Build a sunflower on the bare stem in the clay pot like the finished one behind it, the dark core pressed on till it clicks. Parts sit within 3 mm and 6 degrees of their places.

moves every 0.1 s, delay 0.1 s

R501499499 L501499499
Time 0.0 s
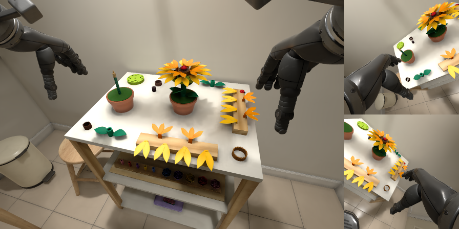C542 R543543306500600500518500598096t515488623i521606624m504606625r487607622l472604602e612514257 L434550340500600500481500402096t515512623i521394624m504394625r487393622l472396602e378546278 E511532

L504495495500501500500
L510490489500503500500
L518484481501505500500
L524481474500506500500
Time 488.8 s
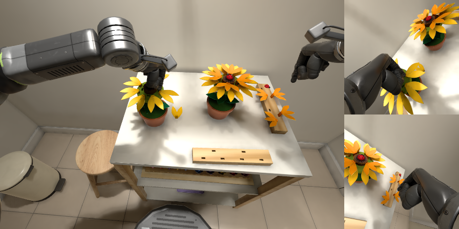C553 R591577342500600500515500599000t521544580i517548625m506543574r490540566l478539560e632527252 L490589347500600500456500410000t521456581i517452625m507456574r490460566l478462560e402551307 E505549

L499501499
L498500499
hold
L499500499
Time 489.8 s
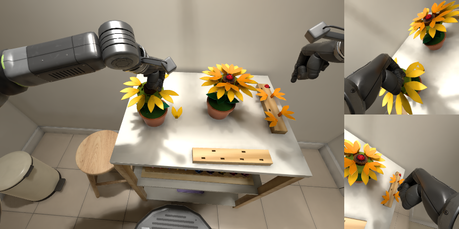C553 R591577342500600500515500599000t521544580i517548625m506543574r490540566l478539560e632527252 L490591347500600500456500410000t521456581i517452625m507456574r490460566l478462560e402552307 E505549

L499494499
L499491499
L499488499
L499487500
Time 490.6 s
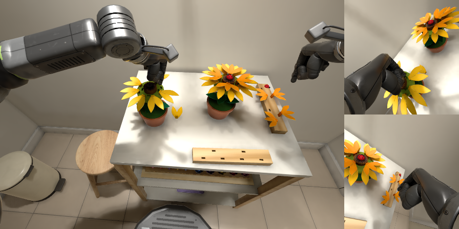C553 R591577342500600500515500599000t521544580i517548625m506543574r490540566l478539560e632527252 L492585350500600500456500410000t521456581i517452625m507456574r490460566l478462560e404549309 E505549

L513503527e520499510
L513507526e519502509
L511510521
L508508515
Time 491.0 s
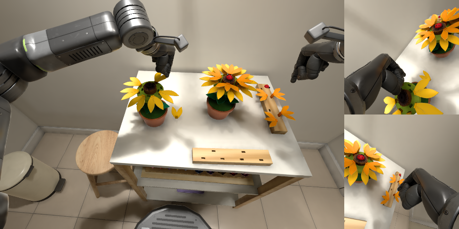C553 R591577342500600500515500599000t521544580i517548625m506543574r490540566l478539560e632527252 L497587361500600499456499410000t521456581i517452625m507456574r490460566l478462560e412549313 E505549

L504507509
L502505505
L500502502
hold
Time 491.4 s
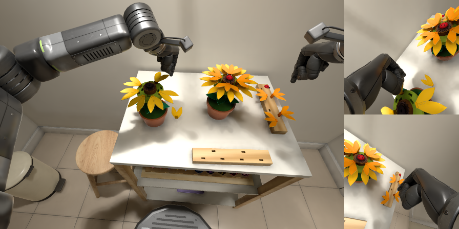C553 R591577342500600500515500599000t521544580i517548625m506543574r490540566l478539560e632527252 L500590366500600500455500410000t521456581i517452625m507456574r490460566l478462560e416551314 E505549

hold
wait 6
L498504499
L498509500
L498510499
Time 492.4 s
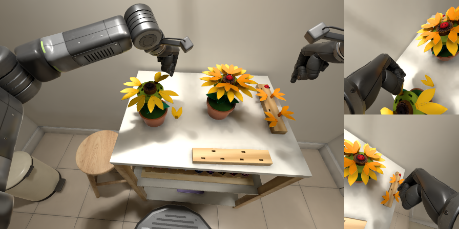C553 R591577342500600500515500599000t521544580i517548625m506543574r490540566l478539560e632527252 L500591366500600500456500410000t521456581i517452625m507456574r490460566l478462560e416552314 E505549

L498507500
L498503500
L497501502
L497499502
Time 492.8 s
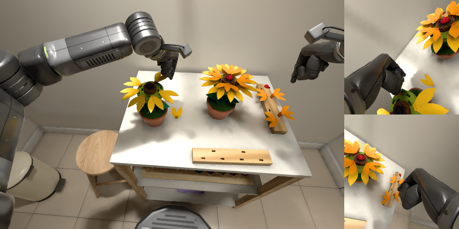C553 R591577342500600500515500599000t521544580i517548625m506543574r490540566l478539560e632527252 L500594367500600500456500410000t521456581i517452625m507456574r490460566l478462560e415553314 E505549

L496499502
L496498502
L496499502
L496499502
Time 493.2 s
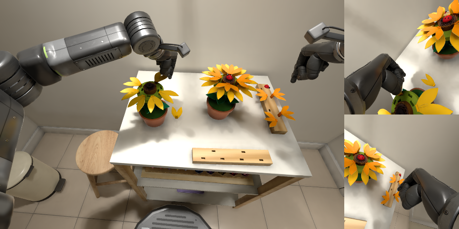C553 R591577342500600500515500599000t521544580i517548625m506543574r490540566l478539560e632527252 L498594368500600500456500410000t521456581i517452625m507456574r490460566l478462560e415554314 E505549

L496499502
L496498502
L497499502
L497499501
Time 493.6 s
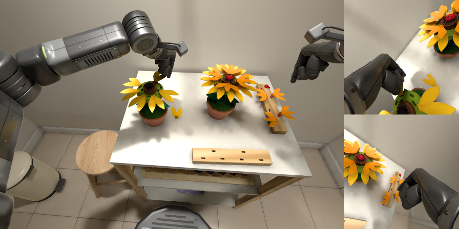C553 R591577342500600500515500599000t521544580i517548625m506543574r490540566l478539560e632527252 L497594369500600500456500410000t521456581i517452625m507456574r490460566l478462560e414554314 E505549

hold
L500498498
L501499497
L502499497
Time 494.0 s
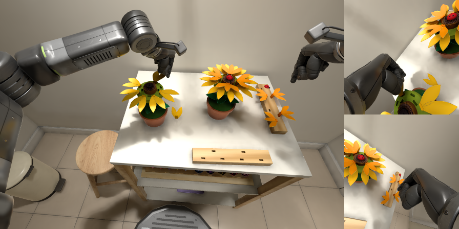C553 R591577342500600500515500599000t521544580i517548625m506543574r490540566l478539560e632527252 L497594369500600500456500410000t521456581i517452625m507456574r490460566l478462560e414554314 E505549

hold
L500499498
hold
hold
hold
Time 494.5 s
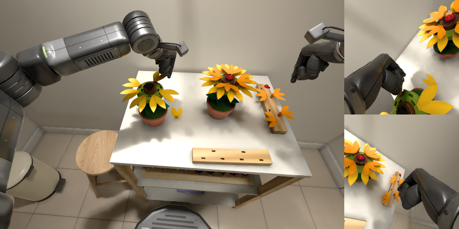C553 R591577342500600500515500599000t521544580i517548625m506543574r490540566l478539560e632527252 L498594369500600500456500410000t521456581i517452625m507456574r490460566l478462560e415554314 E505549

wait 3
L499494499
L499488499
L500482498
L501480495
L507481483501499504500e505484502
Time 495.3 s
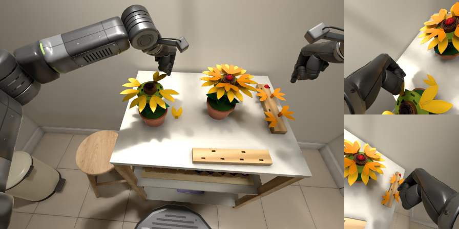C553 R591577342500600500515500599000t521544580i517548625m506543574r490540566l478539560e632527252 L498590369500600500456500410000t521456581i517452625m507456574r490460566l478462560e415552314 E505549

L513483469502497508500
L518486456503496511500
L519487451504496511500
L517494447504496512500
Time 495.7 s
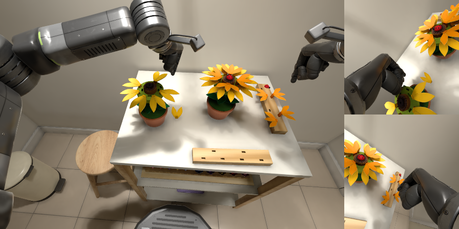C553 R591577342500600500515500599000t521544580i517548625m506543574r490540566l478539560e632527252 L502584358491600502459498409000t521456581i517452625m507456574r490460566l478462560e419545315 E505549

L513504447503496512500e530484506
L508515448504496512500
L504523451504497511500
L501529454504498510500e531491503
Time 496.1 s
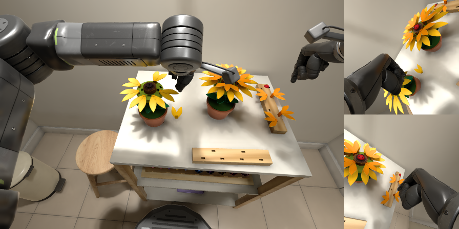C553 R591577342500600500515500599000t521544580i517548625m506543574r490540566l478539560e632527252 L507585337475596507464498407000t521456581i517452625m507456574r490460566l478462560e431539318 E505549

L497533456504498510500e535481500
L493530464504498508500e531486499
L492525471503499505500e524494499
L494515483e514498499
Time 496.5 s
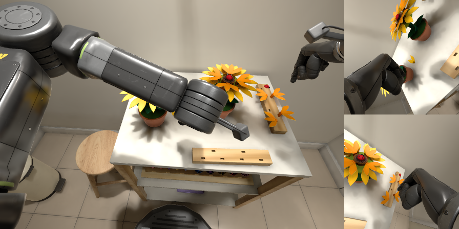C553 R591577342500600500515500599000t521544580i517548625m506543574r490540566l478539560e631527252 L506597321462592513467500406000t521456581i517452625m507456574r490460566l478462560e443535319 E505549

hold
hold
hold
hold
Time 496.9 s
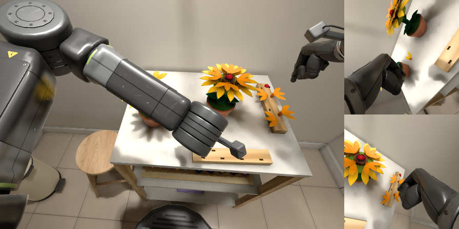C553 R590576342500600500515500599000t521544580i517548625m506543574r490540566l478539560e631527252 L505601316460591514467500405000t521456581i517452625m507456574r490460566l478462560e446534318 E505549

Lt500500502i500497501
Lt499502517i498483503
Lt497519538i497463504
Lt495542540i498456500l501499500
Lt496552524i500459496
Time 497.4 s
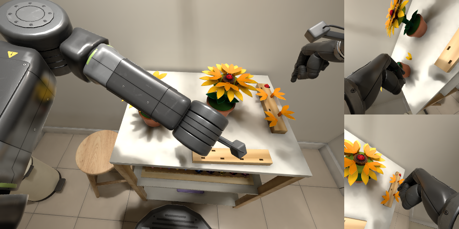C553 R590576342500600500515500599000t521544580i517548625m506543574r490540566l478539560e631527252 L505601316460591514467500405000t520459600i515437628m507456574r490460566l478462560e446534318 E505549

Lt498537506i501474495
Lt499518498
Lt500507498i500494498
hold
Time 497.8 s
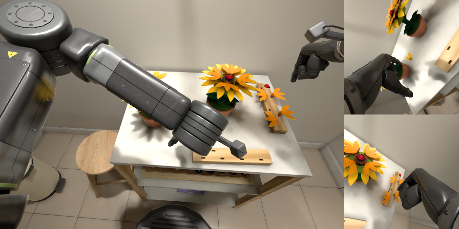C553 R590577342500600500515500599000t521544580i517548625m506543574r490540566l478539560e631527252 L505601316460591514467500405068t516509624i515396624m507456574r490460566l478461560e446534318 E505549

hold
L505511505503502504500t500490501i500505501
L510525512506504508500t500484502i500511502
L513537521508504511500t500484501i500515501
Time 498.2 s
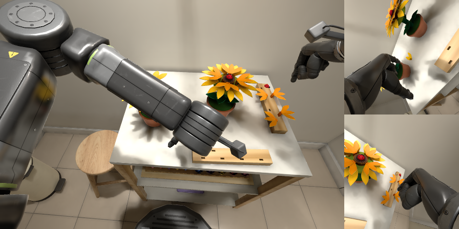C553 R591576342500600500515500599000t521544580i517548625m506543574r490540566l478539560e632527252 L505602317459590515467501406069t516510623i515396624m507456574r490460566l478461560e448535318 E505549

L512541529508503512500t500488500i500513500e529527500
L508540537507501511500t500489500i500511500e517540501
L502535542505499510500t499487500i499512500e507546500
L496527542502496508500t500487500i500512500e499539500
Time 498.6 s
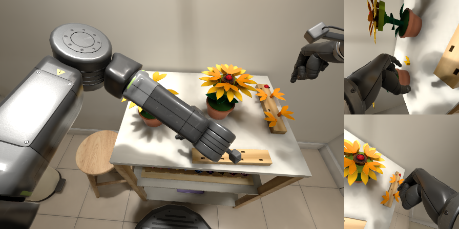C553 R590577342500600500515500599000t521544580i517548625m506543574r490540566l478539560e631527252 L510618329446580526462504407042t516491624i515413625m507456574r490460566l478461560e459546319 E505549

L494517539501495506500t500490500i500512500e499524499
L493510532500495503500t500491500i500512500
L493505526499495502500t500492500i500512500
L493502520499496500500t500492500i500506500
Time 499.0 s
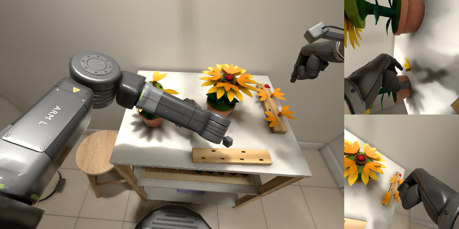C553 R590577342500600500515500599000t521544580i517548625m506543574r490540566l478539560e631527252 L508626345437574523468502405021t515478625i515429626m507456574r490460566l478461560e459557318 E505549

L493501514499497499500t500496500i500504500
L495500508t500499499i500503499
Lt500500499m500500499r500500499l501500499
L499499499500500500500t500498500m499500500
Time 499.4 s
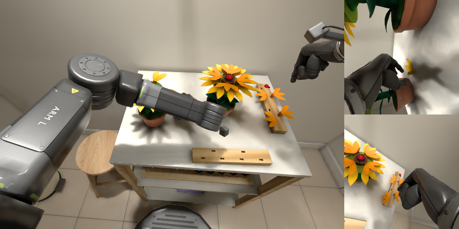C553 R590577342500600500515500599000t521544580i517548625m506543574r490540566l478539560e631527252 L506627351436574519472500404010t515471624i515436625m507456574r490460566l478461560e457558318 E505549

Lt500498500m500500499
L499499499r500500499l500500499
Lm500500499
hold
Lm500500499r500499499
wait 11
L499504501500498500500i500501500m500501499l500500499
L499510503500497500500t500499500r500500499
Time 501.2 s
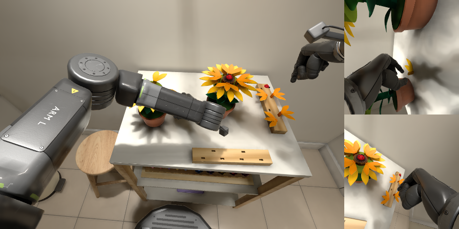C553 R590577342500600500515500599000t521544580i517548625m506543574r490540566l478539560e631527252 L506627351436574519472500404007t515469624i515438625m507456572r490459564l479461558e457558318 E505549

L499513503500497500500m500500499e502517497
L499511501t500501501i500498501m499500502r500500502l500500502e500518497
L499508499r500500502
L499505499r500500502
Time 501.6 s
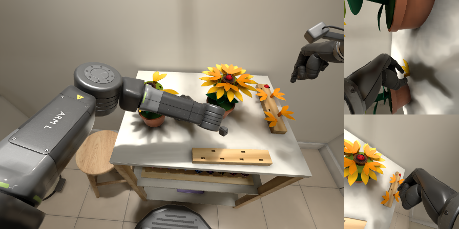C553 R590577342500600500515500599000t521544580i517548625m506543574r490540566l478539560e631527252 L506632352435574516476500403006t516469624i516439625m507456572r490459564l478461558e458564318 E505549

Lm500500501l501500501
hold
L499499499
Lt500493499i500505500
hold
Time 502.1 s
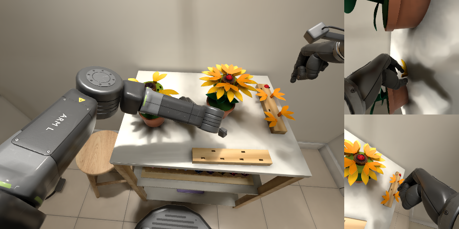C553 R590577342500600500515500599000t521544580i517548625m506543574r490540566l478539560e631527252 L506634352435574516476500403008t515470625i516437626m506457574r490459566l479461560e458565317 E505549

Lt499494500i500506500
Lt500496500i501506500
Lt500496500i501506500
Lt500495500i501506500
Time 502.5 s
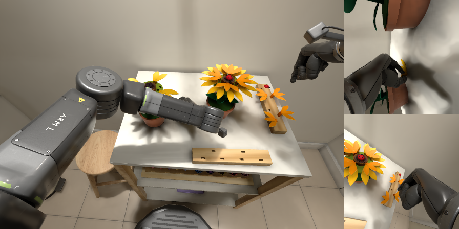C553 R590577342500600500515500599000t521544580i517548625m506543574r490540566l478539560e631527252 L506634352435574516476500403000t515463625i516443626m506457574r490459566l479461560e458565317 E505549

Lt500497499i500504499
Lm500500499r500500499l500500498
L499500499m500500498r500500498
Lm500500497l500500498
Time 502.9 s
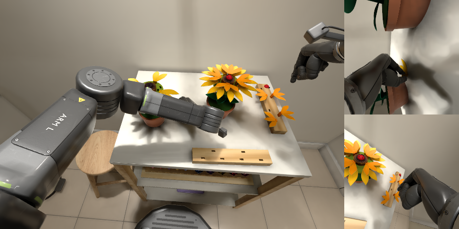C553 R590577342500600500515500599000t521544580i517548625m506543574r490540566l478539560e631527252 L506634352435574516476500403000t515464625i516448626m506457574r490459565l479461559e458565317 E505549

Lr500500498l500500498
hold
hold
L499498500
L499496499
